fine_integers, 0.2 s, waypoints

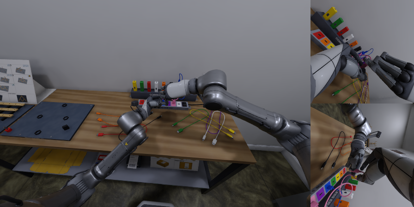R 596 -14 204, 70 35 -62, -40 91 6, 7, tips 16 34 135, 16 67 136, 7 47 81, -11 43 72. L 592 -24 173, 27 -96 5, -95 -25 21, 0, tips 18 -40 122, 19 -62 123, 7 -49 67, -11 -47 60. Base. Head 4 42. Camera 138 6 557, 74 6 -67, 7 -100 0
59566,-1374,20359,-4290,22093,2949,745,1571,3356,13460,1645,6750,13553,674,4692,8061,-1058,4345,7150,59192,-2447,17344,14250,-8637,12808,0,1794,-3984,12173,1930,-6196,12339,699,-4872,6739,-1090,-4692,6007,0,0,0,742,7369

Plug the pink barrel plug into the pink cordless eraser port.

59310,-1516,20231,-3739,22387,1869,771,1611,3301,13439,1664,6810,13580,667,4694,8072,-1060,4344,7160,59466,-2254,17130,14810,-9817,13771,0,1896,-5386,11660,2173,-4777,11609,702,-4788,6802,-1089,-4633,6044,2,-8,-2,730,7369
